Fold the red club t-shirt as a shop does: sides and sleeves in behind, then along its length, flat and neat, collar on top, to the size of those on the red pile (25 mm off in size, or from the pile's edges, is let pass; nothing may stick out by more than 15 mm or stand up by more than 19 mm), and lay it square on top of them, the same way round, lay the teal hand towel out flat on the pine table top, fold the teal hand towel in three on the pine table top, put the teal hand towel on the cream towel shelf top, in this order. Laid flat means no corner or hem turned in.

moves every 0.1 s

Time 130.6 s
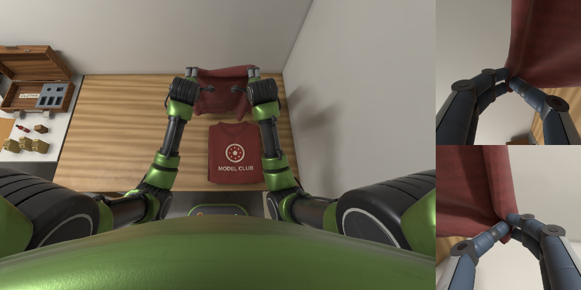C568 R532657391500531595500405531000t500493645i512506646m488507647e551655265 L475658391499531595500595469000t500509645i512493647m488494647e450655267 E500568

hold
hold
hold
hold
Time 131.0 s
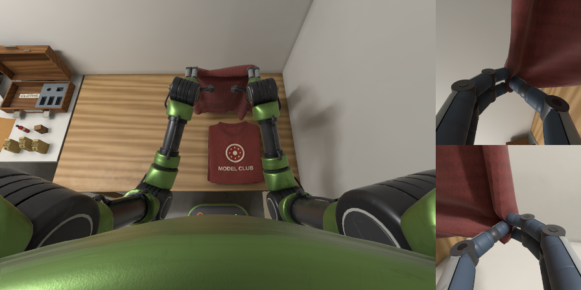C568 R532657391500531595500405531000t500493645i512506646m488507647e551655265 L475658391499531595500595469000t500509645i512493647m488494647e450655266 E500568

hold
hold
hold
hold
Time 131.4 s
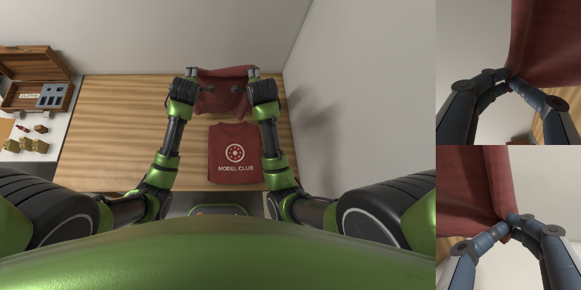C568 R532657391500531595500405531000t500493645i512506646m488507647e551655265 L475658391499531595500595469000t500509645i512493647m488494647e450655267 E500568

hold
hold
hold
hold
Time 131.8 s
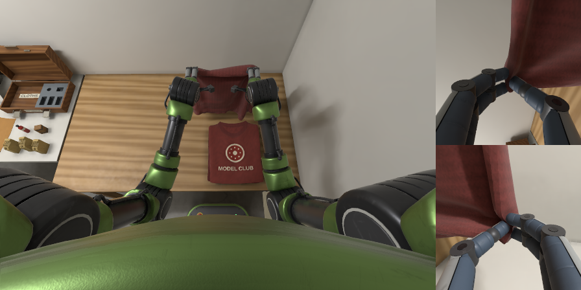C568 R532657391500531595500405531000t500493645i512506646m488507647e551655265 L475658391499531595500595469000t500509645i512493647m488494647e450655266 E500568

hold
hold
R501499499 L501499499
R504499500 L504499499
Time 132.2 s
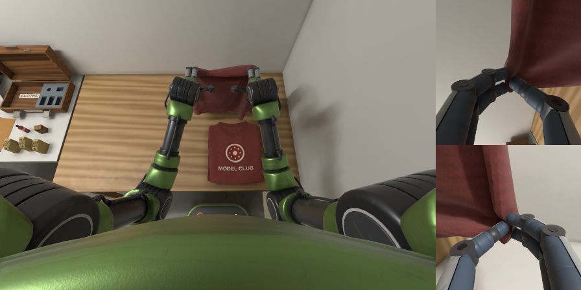C568 R532657391500531595500405531000t500493645i512506646m488507647e551655265 L475658391499531595500595469000t500509645i512493647m488494647e450655267 E500568

R509499501 L509499499
R515500502 L514499499
R519500502 L519499500
R522500501 L522499500
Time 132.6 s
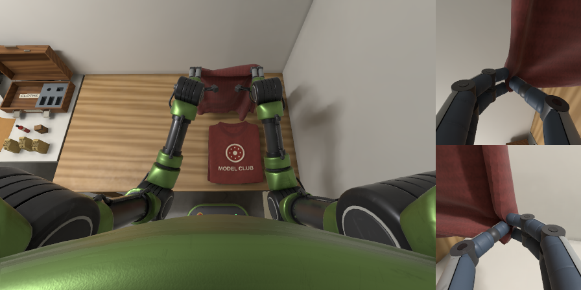C568 R536658392500531595500405531000t500493645i512506646m488507647e552655265 L479658391499531595500595469000t500509645i512493647m488494647e452654268 E500568

R524499500 L523499501
R522499500 L522499500
R520499500 L519499500
R516499499 L516500499
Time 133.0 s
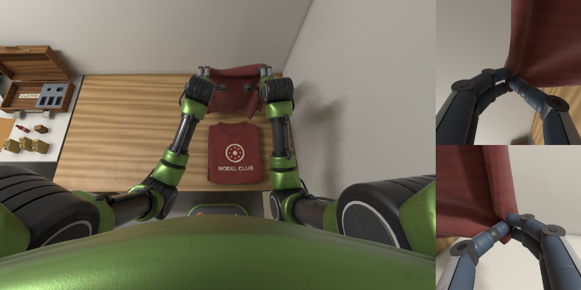C568 R544658392500531595500405531000t500493645i512506646m488507647e553655265 L487658392499531595500595469000t500509645i512493647m488494647e454653270 E500568

R514499499 L513500499
R510500498 L510500499
R508501498 L507502498
R505505495498500500500 L505505495499500499500
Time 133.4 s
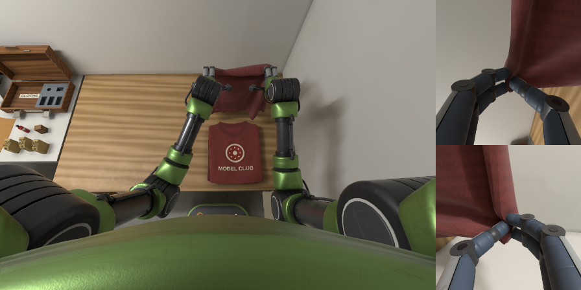C568 R548658392500531595500405531000t500493645i512506646m488507647e554655264 L491658392499531595500595469000t500509645i512493647m488494647e455653271 E500568

R503508493497500500500 L504508492498500499500
R502510490497500500500 L502510489497500500500
R501510487498500499500 L500511487497500500500
R500510484498500499500 L499510484
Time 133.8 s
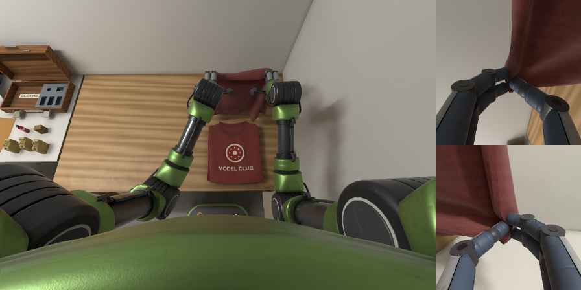C568 R550661390500534594500406534000t500493645i512506646m488507647e554656262 L492662389499534594500594466000t500509645i512493647m488494647e455654269 E500568

R500510481 L499509481498500500500
R499509479498500500500 L500509478
R500510477 L500510477498500500500
R499510477 L500510477
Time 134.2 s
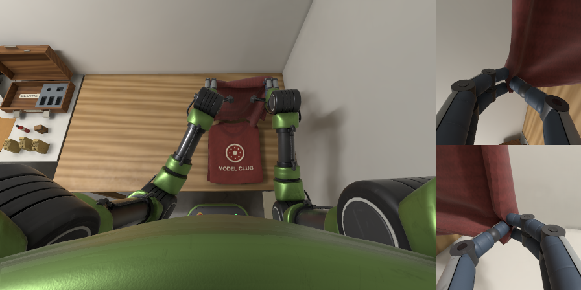C568 R550665383500536593500407536000t500493645i512506646m488507647e555656255 L493665382499536593500593464000t500509645i512493647m488494647e453655264 E500568

R500511477499500500500 L499511478
R499512478498500500500 L499512479499500500500
R500512480498500500500 L499512480498500500500
R499514481498499500500 L499514481497500500500
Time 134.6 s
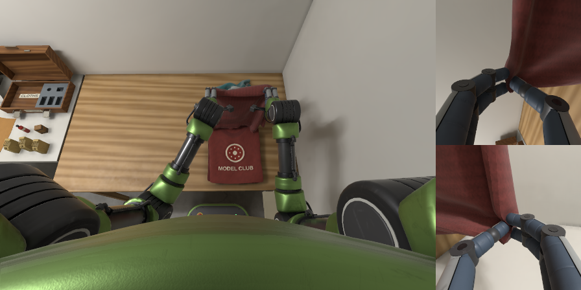C568 R550670376500538593500407538000t500493645i512506646m488507647e555656248 L492670375499538593500593462000t500509645i512493647m488494647e450656259 E500568

R500515482498499500500 L500514482
R499515482497500500500 L500516482497500500500
R500516482497500500500 L500516482
R499516482497500500500 L499516482497500500500
